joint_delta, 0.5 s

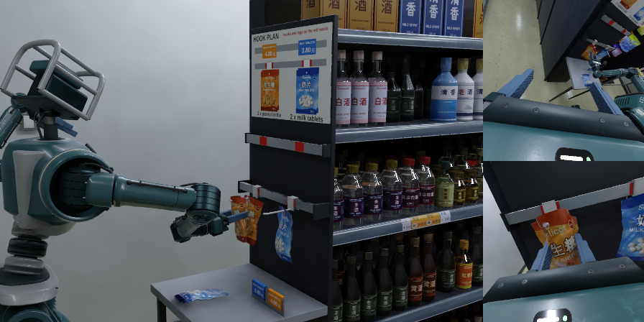R joints 81 22 -117 100 -24 -91 -61, 593 -82 233, 99 -5 15, -5 -100 0, 43. L joints 107 133 -53 112 -39 91 -11, 184 466 484, 76 -43 -49, -32 -90 29, 110. Torso joints 387. Base. Camera -232 -1504 649, 50 85 -15, 86 -50 0

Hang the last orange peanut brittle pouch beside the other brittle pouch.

R505509481436429604571499 B500500500
